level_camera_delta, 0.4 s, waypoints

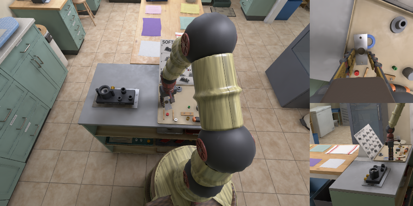R 81 834 508, 4 100 6, 96 -5 28, 43. Camera 862, 0 86 52, 100 0 0

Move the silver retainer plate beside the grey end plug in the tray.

R520471506499500501493
